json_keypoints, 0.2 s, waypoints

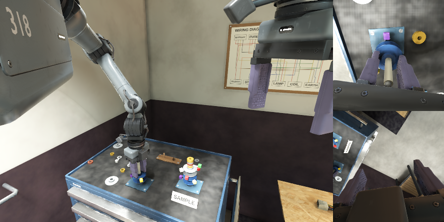R 387 -64 455, 0 0 -100, 0 -100 0, 94. L 216 383 62, 0 0 -100, 85 53 0, 35. Base. Camera 149 -244 542, 28 90 -33, 95 -31 -3
{"right": {"points": [386.6, -64.4, 574.8, 386.5, -7.4, 454.9, 386.5, -121.4, 454.8]}, "left": {"points": [215.8, 382.2, 181.8, 239.5, 397.3, 61.9, 192.8, 367.8, 61.7]}, "base": [0.0, 0.0, 0.000]}

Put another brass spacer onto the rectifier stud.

{"left": {"points": [215.9, 382.2, 193.3, 239.5, 397.3, 73.4, 192.8, 367.8, 73.3]}, "base": [0.1, 0.1, 0.000]}
